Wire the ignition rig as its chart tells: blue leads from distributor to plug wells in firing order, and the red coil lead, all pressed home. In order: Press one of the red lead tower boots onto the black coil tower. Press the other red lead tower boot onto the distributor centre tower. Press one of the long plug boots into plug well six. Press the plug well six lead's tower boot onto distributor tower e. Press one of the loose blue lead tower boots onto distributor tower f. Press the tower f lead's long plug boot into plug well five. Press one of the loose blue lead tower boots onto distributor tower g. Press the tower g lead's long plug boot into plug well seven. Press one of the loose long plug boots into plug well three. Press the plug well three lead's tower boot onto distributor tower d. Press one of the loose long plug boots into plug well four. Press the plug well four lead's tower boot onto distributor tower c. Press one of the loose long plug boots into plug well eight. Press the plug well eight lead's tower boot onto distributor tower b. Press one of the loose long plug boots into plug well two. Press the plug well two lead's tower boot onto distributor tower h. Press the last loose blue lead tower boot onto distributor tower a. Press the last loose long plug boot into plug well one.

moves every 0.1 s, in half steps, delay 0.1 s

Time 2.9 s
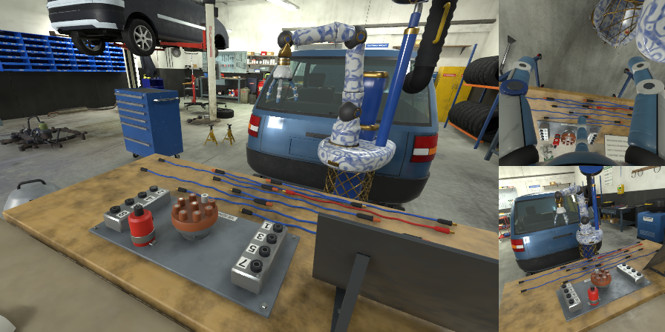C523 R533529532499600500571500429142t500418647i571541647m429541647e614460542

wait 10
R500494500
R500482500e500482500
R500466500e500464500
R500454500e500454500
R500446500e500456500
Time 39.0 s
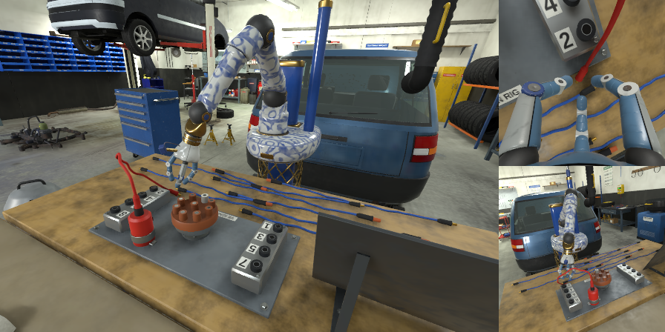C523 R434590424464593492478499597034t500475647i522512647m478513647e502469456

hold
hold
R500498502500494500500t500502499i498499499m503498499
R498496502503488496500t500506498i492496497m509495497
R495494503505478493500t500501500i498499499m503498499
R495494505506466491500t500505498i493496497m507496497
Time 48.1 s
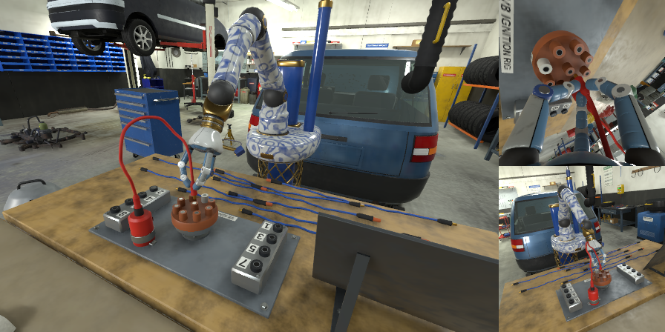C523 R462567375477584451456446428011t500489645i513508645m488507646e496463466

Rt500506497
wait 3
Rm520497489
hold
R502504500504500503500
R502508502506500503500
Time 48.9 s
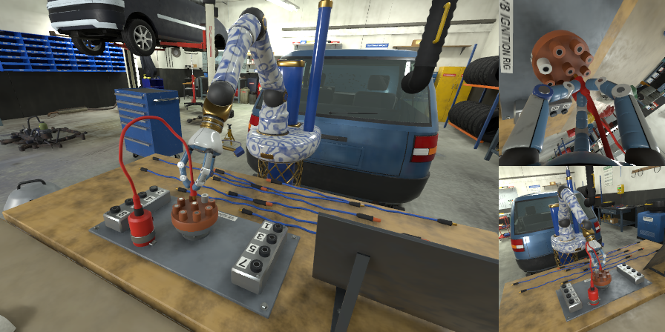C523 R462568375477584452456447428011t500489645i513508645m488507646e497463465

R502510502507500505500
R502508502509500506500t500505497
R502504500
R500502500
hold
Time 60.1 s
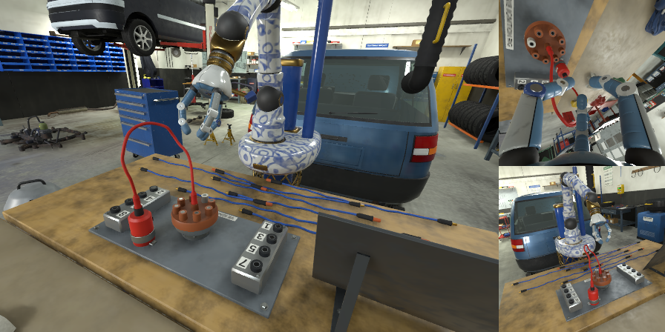C523 R467531370473586456459448425027t500479646i519511646m481511646e508442468

R500478502509492508500
R497476508516488513500
R493478515523480518500
R487490528532472526500
R480508541539468529500
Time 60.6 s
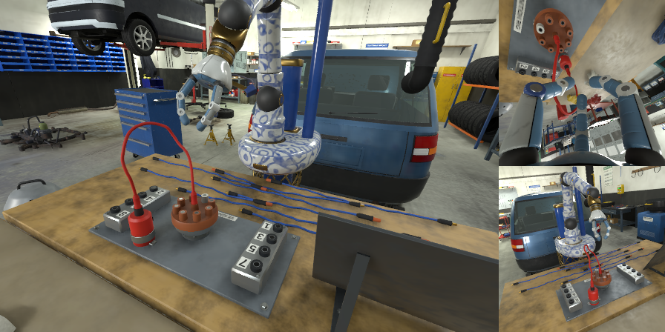C523 R466526374466588467478458412027t500479646i519511646m481511646e508442468

R474536552543464530500
R468560563550462529500
R465576571552462526500
R462584574553462524500
R462588576555462522500
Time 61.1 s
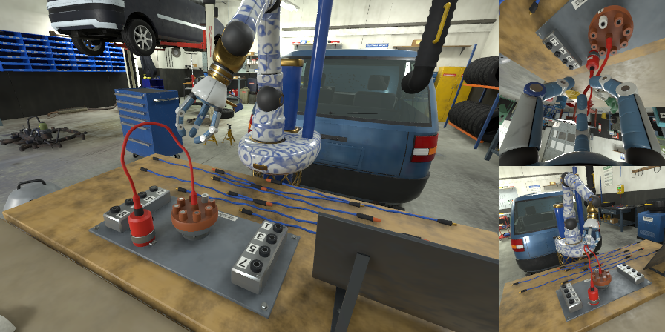C523 R457542392452587491518500402027t500479646i519511646m481511646e506443463

R462590576555462520500
R462590574558464517500
R464590575558464515500
R464590575561466513500
R464590575559468509500
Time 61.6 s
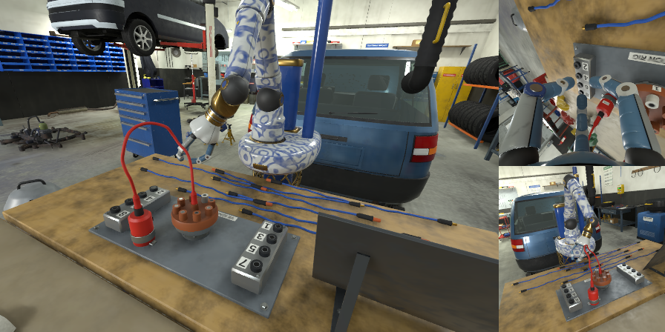C523 R447566413439578517545551427027t500479646i519511646m481511646e499451448

R467590569558470506500
R470588564552474505500
R477584551542480504500
R483576538532486502500
R489562525520492500500
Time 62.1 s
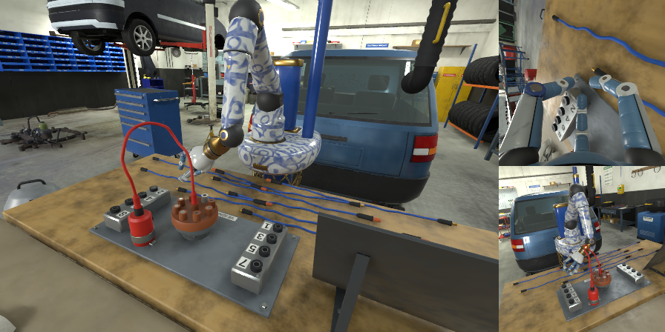C523 R440588429432565534555576466027t500479646i519511646m481511646e491469428

R493548515510496500500
R497532506
R500520502
hold
hold
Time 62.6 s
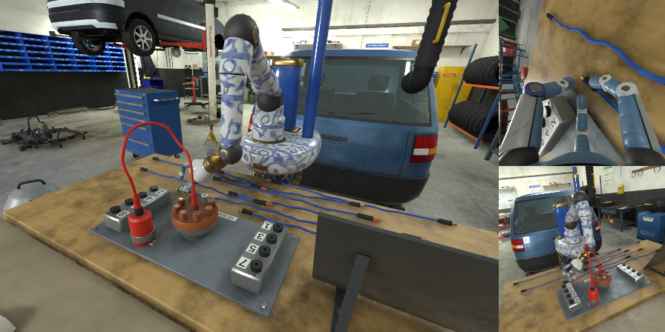C523 R439596431431563536556578471027t500479646i519511646m481511646e489476422

R500500500
hold
R500500500500498500500
R500502502500496500500
R498504502500492498500
R494506501500488498500e491500504
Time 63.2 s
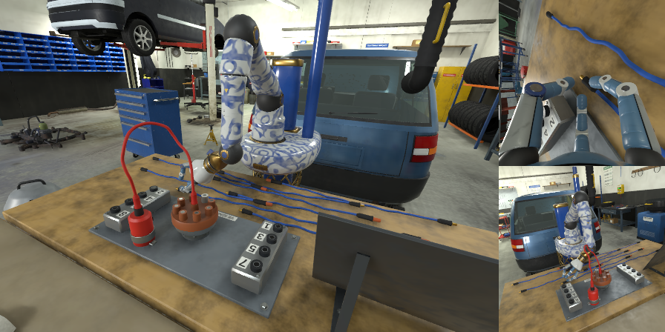C523 R439596431430563534557577473027t500479646i519511646m481511646e489476422

R493506503498488498500
R495508503498488498500
R496510501498488498500
R498510502
R498510502
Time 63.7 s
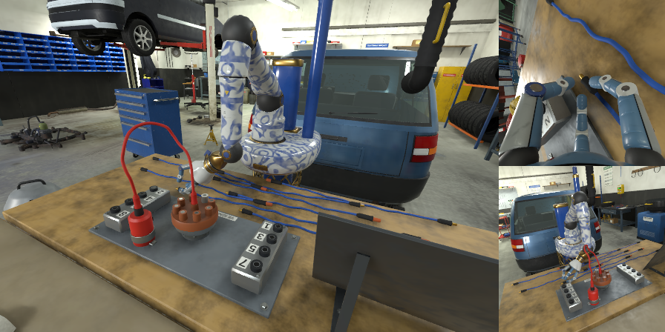C523 R438599432429565526561576478027t500479646i519511646m481511646e487477422

R500510500500498500500
R500510500
R500510500
R498512500
R498512500
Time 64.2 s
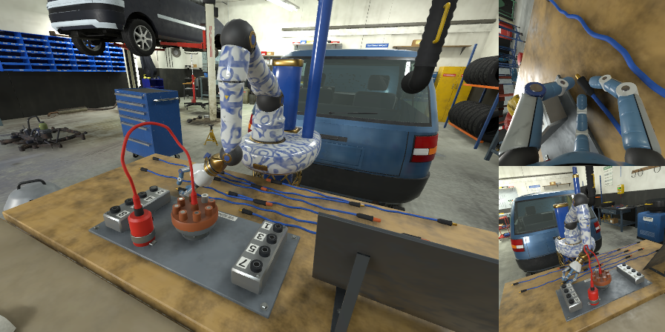C523 R438602432428565526561576478027t500479646i519510646m481510646e487480421

R500500500t500499501i500501501
R500496500
Ri500503501m499502501
Ri500503501
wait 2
R498500500t500502500i499501500m501500500
R494502501t500508500i494497500m506497500
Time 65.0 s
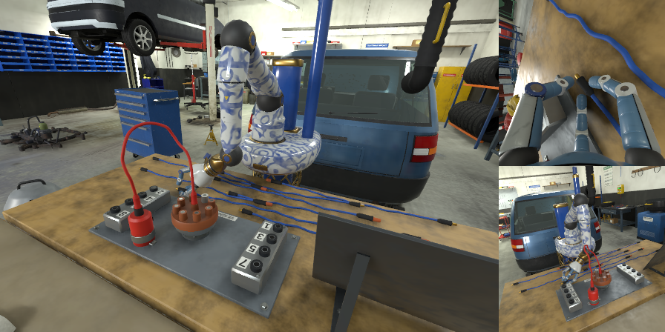C523 R438602432428565526561576478028t500478647i519510647m481511647e487479421

R494508501t500509500i492496500m508496500
R498514500t500505498i494497498m506497498
R500512500t500508496i488495494m511494494
Rt500511493i483494490m517493490
R498504500t500511494i483495491m517495491
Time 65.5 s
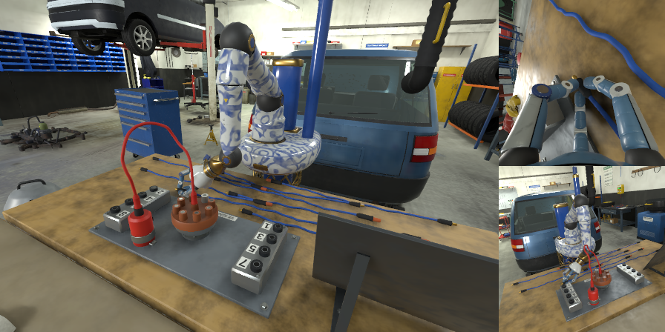C523 R437603432428565526561576478011t500487645i513503645m486503645e486481420

hold
hold
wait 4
R500488500
R500472500
R500464500t500507496i483495491m517495491
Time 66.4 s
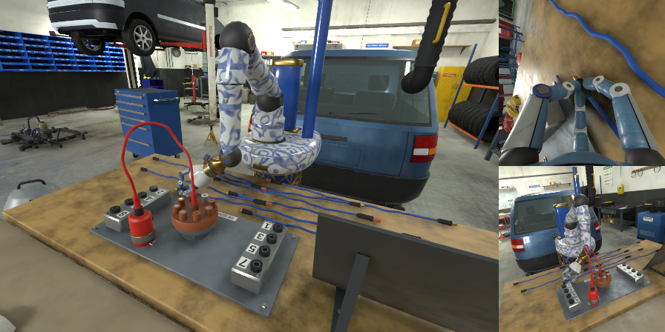C523 R437601432428565526561576478009t500490643i513503645m487504645e487478422

R500466502t500505498
R500478500
hold
Ri482494490
hold
Ri482495490m518495490
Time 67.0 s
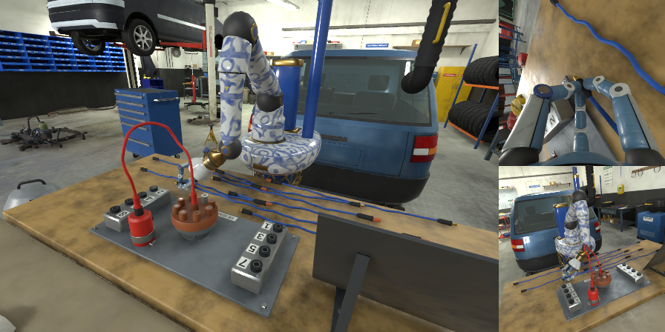C523 R437596432428565526561576478009t500490644i513504645m487504645e488474424

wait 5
Ri481495490
hold
hold
Rt500504498
Ri481495489m519495490
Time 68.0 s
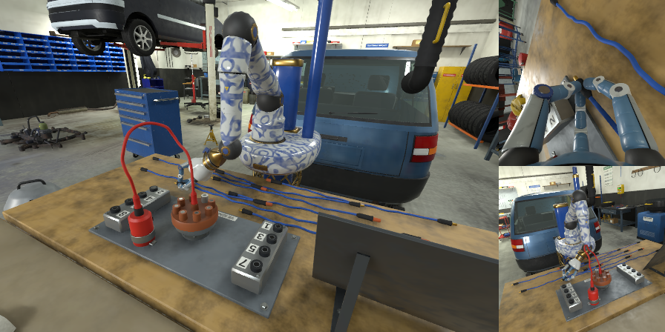C523 R437596432428565526561576478009t500490644i513504645m487504645e488474424

hold
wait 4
Ri480495489
hold
Rt500503499
Rm520496489
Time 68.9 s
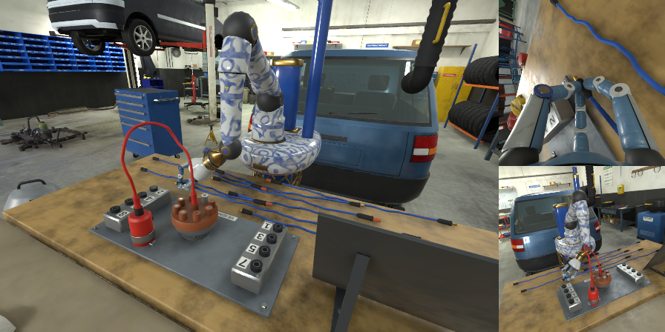C523 R437596432428565526561576478009t500490644i513504645m487505645e488474424

R500498500
R502494500498502500500i480496489
R506488499494506501500
R513480494489510502500
R522474490483516503500
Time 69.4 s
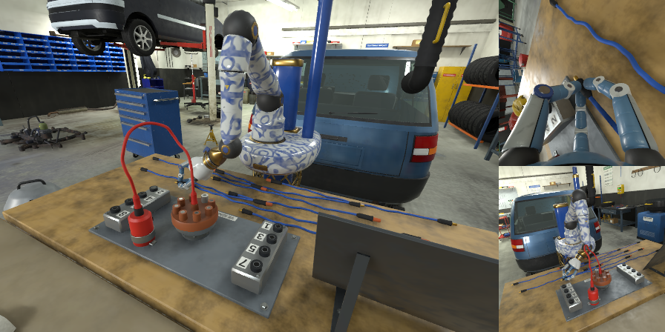C523 R438594431429565526560576474009t500490644i513504645m487505645e489472426

R533468488477524506500
R539462485470530507500
R544460480466534508500
R546460480464536510500
R549462478464538510500
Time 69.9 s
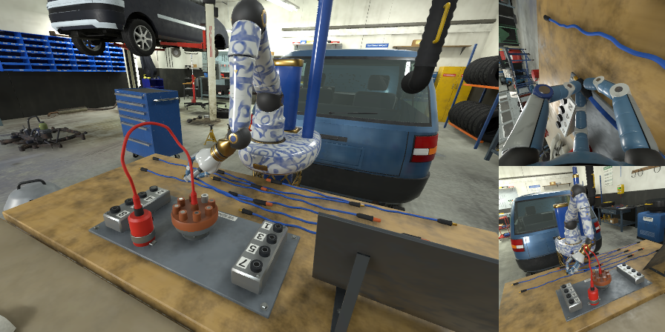C523 R448585427431567526544568442009t500490644i513504645m487505645e496463432

R551462479464538508500t500502499
R551462479464540508500
R549462478464540510500
R549462478464540510500
R549462478464540510500
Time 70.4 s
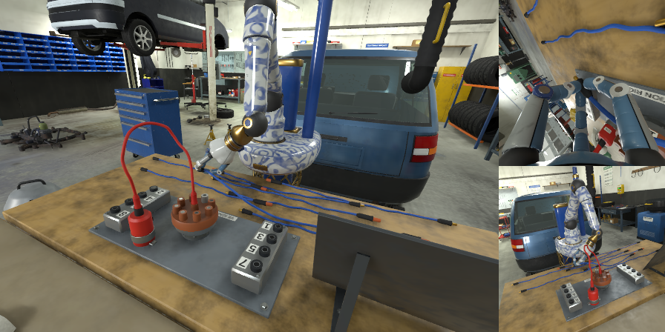C523 R461575421434570528512546412009t500490644i513504645m487505645e504456438

R549460478466540510500i479497489
R549460478466540510500
R549462478466540508500
R549462478466540510500
R547464478468542510500
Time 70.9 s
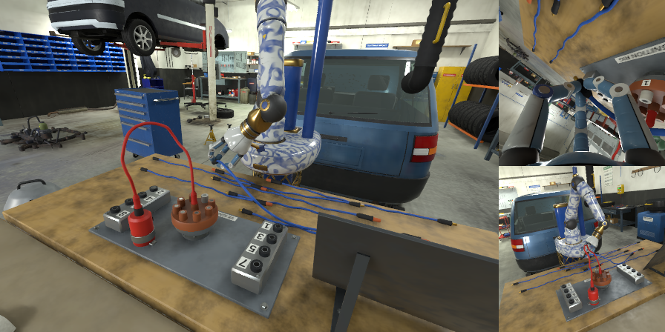C523 R474564415438573528474515405009t500490644i513504645m487505645e511451444

R541466475468542510500t500501500i479497488
R528470468468540510500
R517478462468542510500
R502486454468542510500
R491490450470542511500
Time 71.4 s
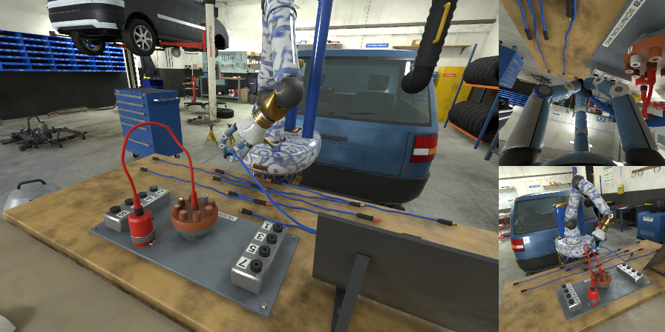C523 R482557406442575530439484422009t500490644i513504645m488505645e514451443

R481494446470542511500i478497488
R474498440469542513500
R472500440469542513500
R472500440469542513500t500509495i482493490m516492491
R472500440469542513500
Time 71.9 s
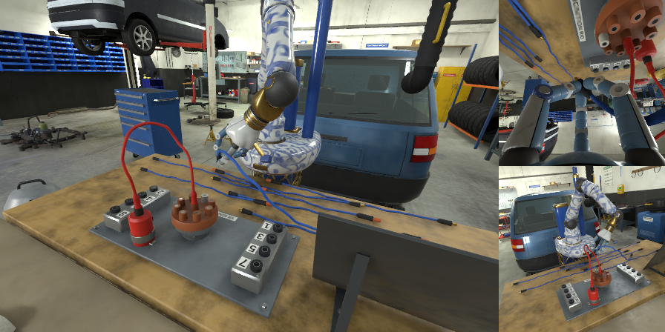C523 R476556391445577532418459460009t500490644i513504645m488505645e513458434

R472500440469542513500e486530465
R472500440469542513500
R472500440470542511500
R474500440471542513500
R472500440473544513500m516492491
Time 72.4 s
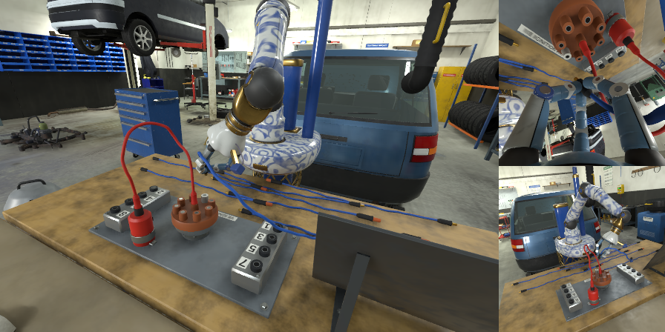C523 R469556374449580532417445507008t500491644i514503645m488505645e510467424

R474502442474542511500
R472506450476538512500
R475514461480530511500
R476524473484524507500
R480534486489516504500
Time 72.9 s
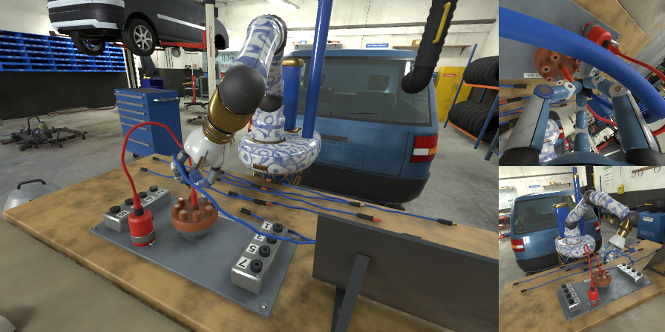C523 R462558361453581533432442545008t500491644i514502645m488506645e507480415

R480538496493508503500
R485536503
R489530506
R493522505
R495514503
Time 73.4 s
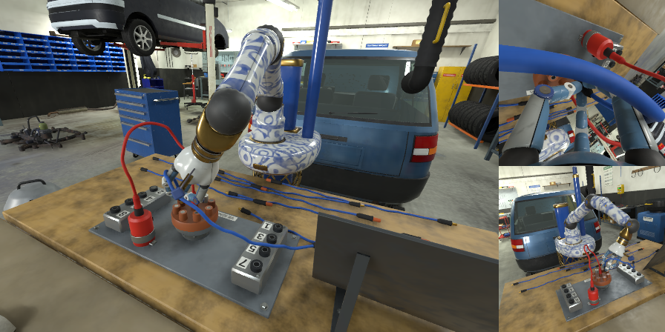C523 R458567361453582533436443551008t500492643i514502645m488506645e506483413

hold
hold
hold
hold
hold
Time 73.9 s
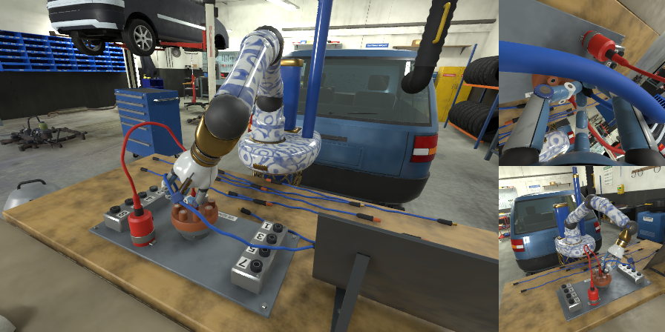C523 R457568361453582533436443551008t500492643i514502645m488506645e506483413

hold
hold
hold
hold
hold
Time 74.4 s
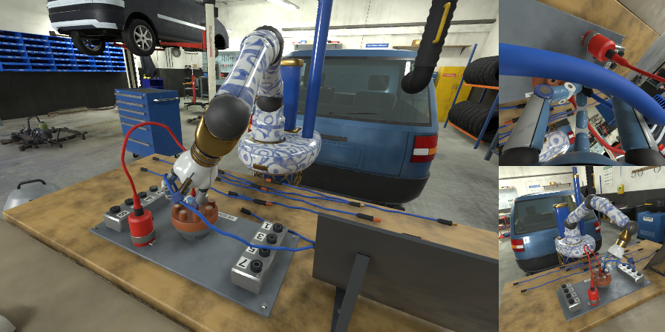C523 R457568361453582533436443551008t500492643i514502645m489506645e506483413

hold
hold
hold
hold
hold
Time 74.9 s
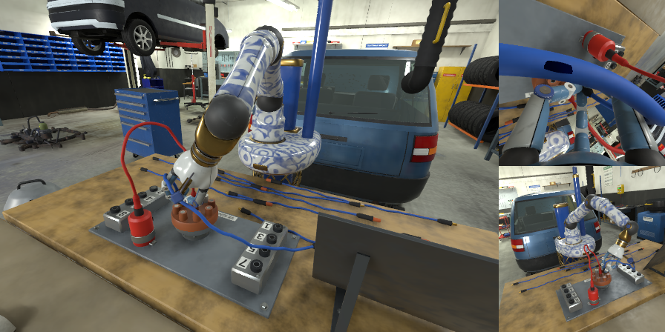C523 R457568361453582533436443551008t500492643i514501645m489506645e506483413

hold
hold
hold
Rm515493492
Rt500500501i489501496m508496496
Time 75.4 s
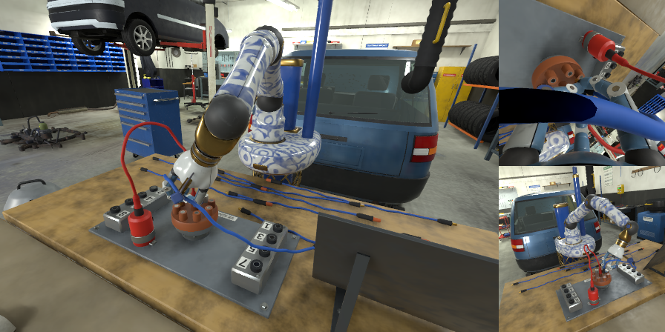C523 R457568361453582533436443551000t500496641i510500644m493504643e505483413

Rt500501500i488498495m508495495
Rt500493505i500505503m497501503
Rt500495503i497503500m500500501
Rt500501500i490499495m508496496
Rt500499501i498500500m501500500
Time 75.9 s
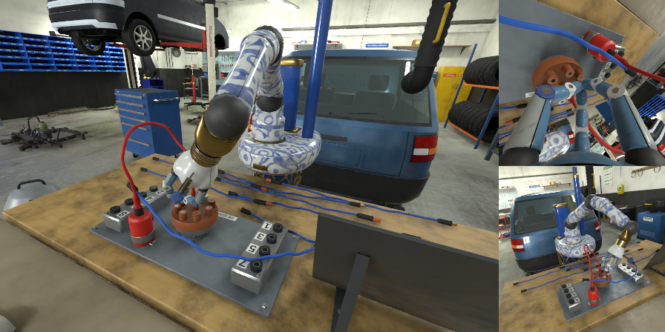C523 R457568361453582533436443551002t500491645i508504645m492504645e505483413

Rt500503499i495497498m505497498
Rt500500501i499500500m501500500
Rt500495501i506504501m495503501
R500496500502496500500t500489501i511507501m489506501
R500490498506490499500t500485500i514509501m486508501
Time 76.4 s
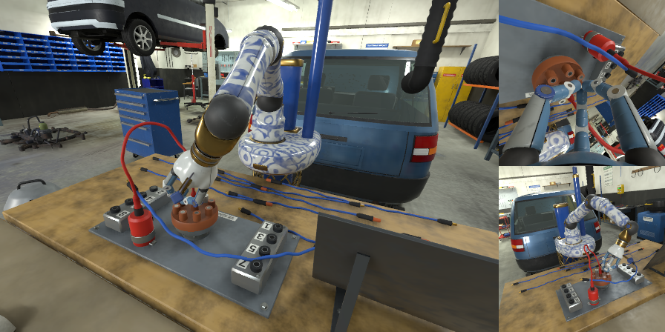C523 R457568361453582533436443550011t500486646i512507646m489506646e506483413

R498482498511480496500t500487500i512507501m488507501
R496474497516472493500
R497464495520462491500
R497456493526454490500
R499452494530450489500
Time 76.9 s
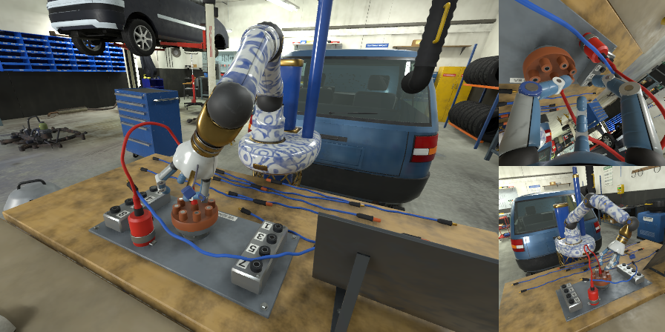C523 R457560360448580531421442520038t500473646i523513647m477513647e506480415

R497450493530448489500
R497450493532448490500
R497452495534450490500
R497452493534450490500
R497452493536450492500
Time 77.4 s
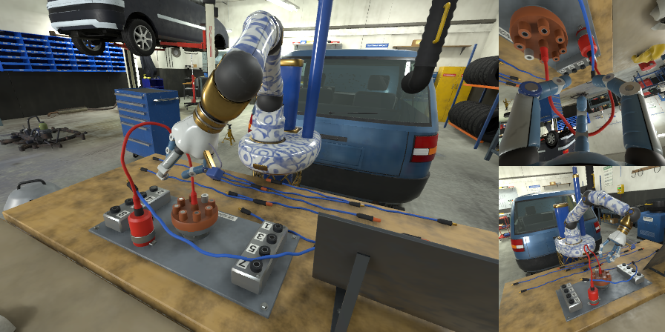C523 R456547358442577528420453464038t500473646i523514647m477513647e505476418

R497454495536450492500
R497462495536450492500e492490509
R492476497538450493500e489494506
R490492500540452493500
R487510504540454493500
